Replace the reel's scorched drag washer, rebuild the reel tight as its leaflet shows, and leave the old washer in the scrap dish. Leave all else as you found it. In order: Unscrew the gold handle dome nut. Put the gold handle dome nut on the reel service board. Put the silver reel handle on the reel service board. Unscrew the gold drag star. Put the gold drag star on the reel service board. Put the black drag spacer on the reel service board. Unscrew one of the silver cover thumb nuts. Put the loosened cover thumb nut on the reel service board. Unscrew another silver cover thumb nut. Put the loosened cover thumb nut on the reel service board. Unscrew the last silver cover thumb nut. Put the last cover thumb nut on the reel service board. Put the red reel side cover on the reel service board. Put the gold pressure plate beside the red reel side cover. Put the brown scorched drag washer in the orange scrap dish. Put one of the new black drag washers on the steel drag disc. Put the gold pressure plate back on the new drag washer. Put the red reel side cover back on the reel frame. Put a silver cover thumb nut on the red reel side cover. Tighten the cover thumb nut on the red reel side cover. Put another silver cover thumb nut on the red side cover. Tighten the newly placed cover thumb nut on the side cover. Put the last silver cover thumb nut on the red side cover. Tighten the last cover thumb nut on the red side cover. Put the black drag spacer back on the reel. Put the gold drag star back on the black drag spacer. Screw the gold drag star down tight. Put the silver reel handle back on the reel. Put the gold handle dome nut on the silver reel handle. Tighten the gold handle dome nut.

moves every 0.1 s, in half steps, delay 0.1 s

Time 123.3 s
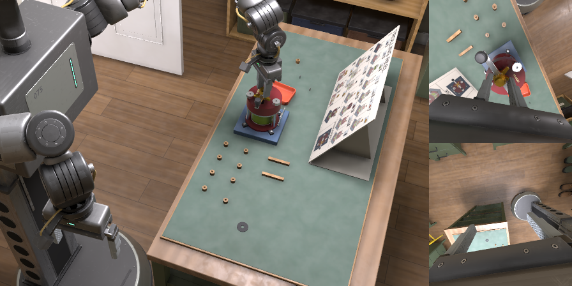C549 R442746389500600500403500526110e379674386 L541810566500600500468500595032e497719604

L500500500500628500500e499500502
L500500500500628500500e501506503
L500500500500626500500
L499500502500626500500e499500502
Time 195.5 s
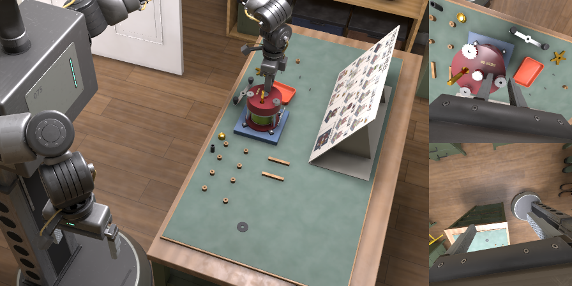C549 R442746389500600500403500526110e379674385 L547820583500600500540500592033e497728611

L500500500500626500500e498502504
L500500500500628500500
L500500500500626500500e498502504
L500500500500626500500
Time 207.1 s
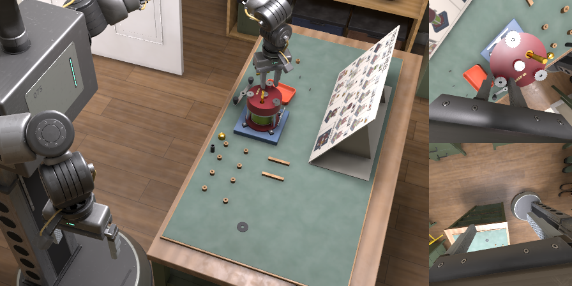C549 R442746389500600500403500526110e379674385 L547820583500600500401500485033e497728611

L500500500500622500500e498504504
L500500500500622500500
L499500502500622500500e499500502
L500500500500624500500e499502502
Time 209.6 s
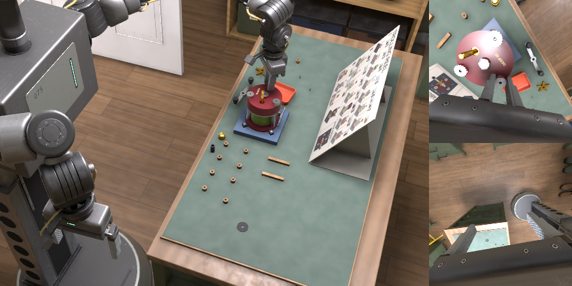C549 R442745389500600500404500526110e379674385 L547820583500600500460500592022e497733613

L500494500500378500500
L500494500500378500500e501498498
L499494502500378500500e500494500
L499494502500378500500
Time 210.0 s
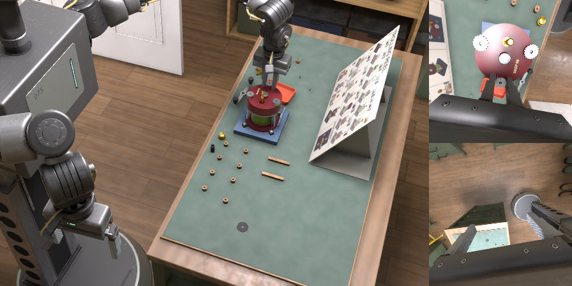C549 R442745389500600500403500526110e379674386 L547820583500600499405500531022e497733613

L499494502502378501500e501496498
L499494502500378500500
L499494502500378500500e498490499
L499494502500378500500
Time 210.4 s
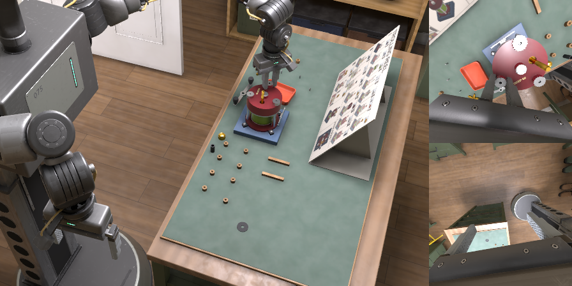C549 R442746389500600500403500526110e379674385 L547820583500600499419500442022e497733613

L497494501502378501500e499492497
L497494501500378500500e501494498
L498498499500380500500
L497500501499378502500
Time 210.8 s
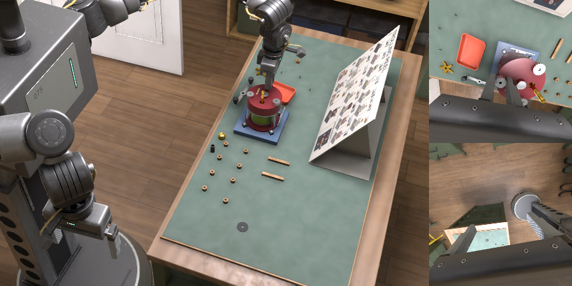C549 R442745389500600500403500526110e379674385 L547819583501600500489500401022e496732613

L499502502499386502500e502514501
L497502501500424500500
hold
L498498499500494500500
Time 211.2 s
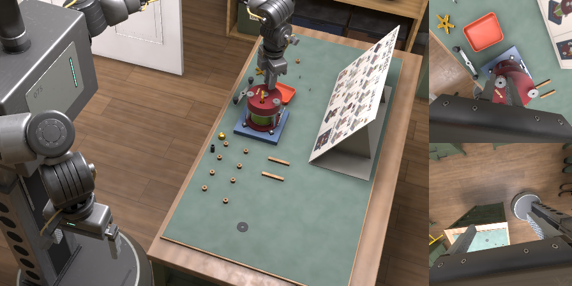C549 R442746389500600500403500526110e379674385 L547819583500600500542500409022e497734613

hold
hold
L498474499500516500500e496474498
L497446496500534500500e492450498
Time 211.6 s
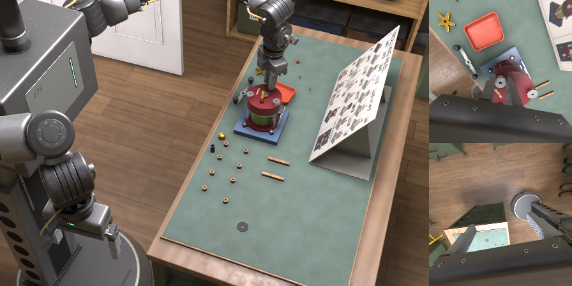C549 R442746389500600500403500526110e379674385 L547819583500600500542500409022e497734613

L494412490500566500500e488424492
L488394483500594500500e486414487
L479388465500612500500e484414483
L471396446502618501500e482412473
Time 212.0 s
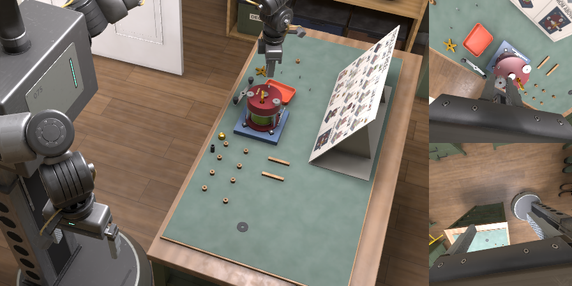C549 R442745389500600500403500526110e379674386 L545802581500600499493500400023e495721612

L457426424502620501500e487426467
L447460408502618501500e493446463
L442500399499618502500e504474464
L443532402499616502500e516500463
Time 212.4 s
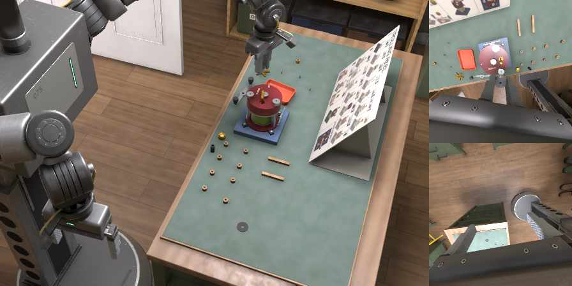C549 R442746389500600500403500526110e379674385 L537789565501600501422501437022e492707606

L448558406499618502500
L453572413500616500500
L456588421498618499500e533544454
L459596429497618501500e534554457
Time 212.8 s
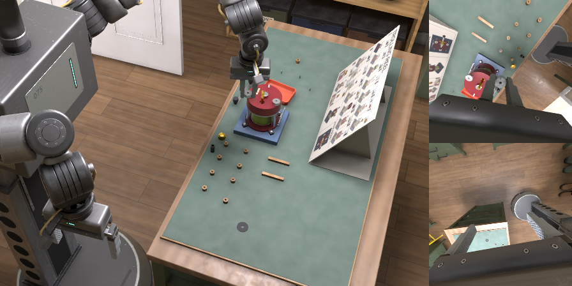C549 R442746389500600500403500526110e379674386 L526800547500600501401500513022e496708597

L466602441499618502500e536572457
L472606449500618500500
L475614459498618499500
L481616466498616499500
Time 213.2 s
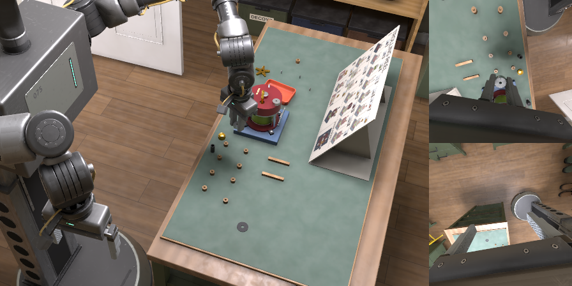C549 R442746389500600500403500526110e379674385 L519824534500600500451499587022e504724585

L487616476498614499500e518584467
L492614485498608499500e514590476
L496598494498580499500e507588490
L498578499499550497500e501572494
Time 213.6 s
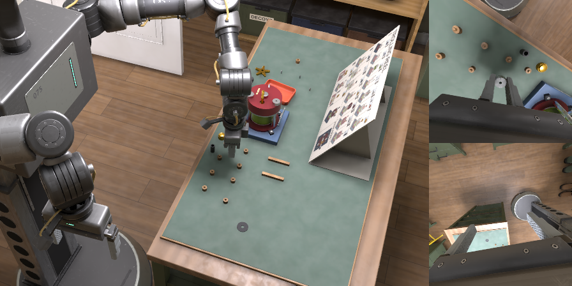C549 R442746389500600500403500526110e379674385 L517844531499600500514500599022e507737580

L500550500501524498500
L500526500
L498512499
L500502500500498500510
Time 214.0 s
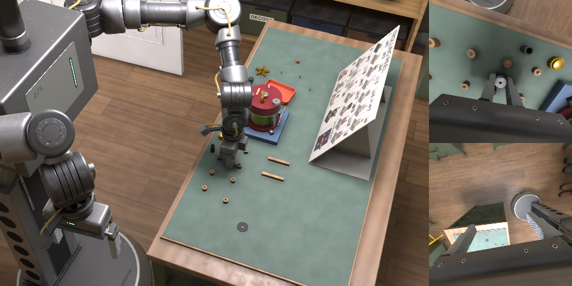C549 R442746389500600500403500526110e379674385 L517854531500600500530500596022e507747578

hold
hold
hold
hold
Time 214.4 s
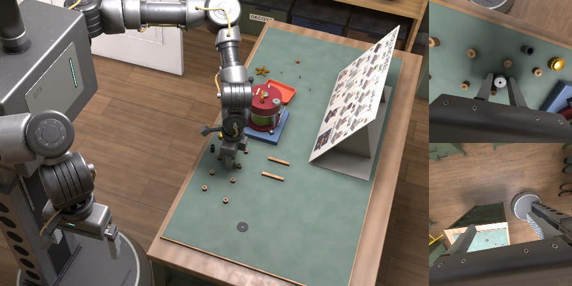C549 R442746389500600500403500526110e379674385 L517854531500600500529500596032e507747578

hold
L498476499
L501450503500506500500
L511418510498530499500
L522400524500558500500
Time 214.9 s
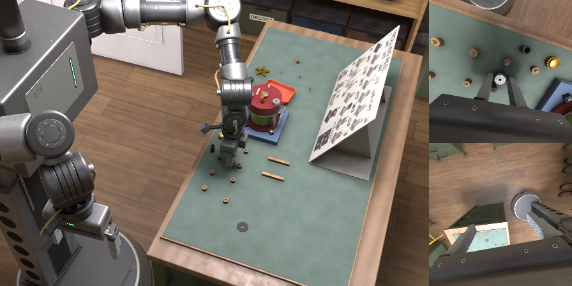C549 R442746389500600500403500526110e379674385 L517849531500600500530500595032e507744579

L541392540500578500500
L555392556500588500500
L568400566500590500500e478434550
L573406573502592501500e477442542
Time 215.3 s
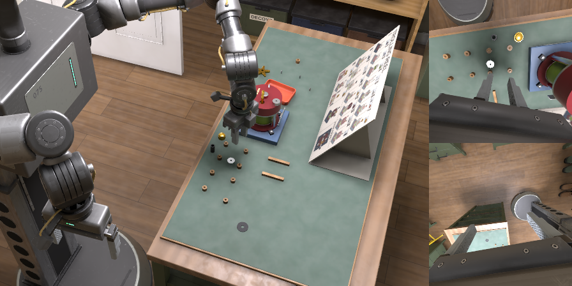C549 R442746389500600500403500526110e379674385 L524829538501600500571500571032e505729587

L579412576502594501500e481460535
L578418578502590501500e483464525
L577434575500580500500
L571450570500564500500
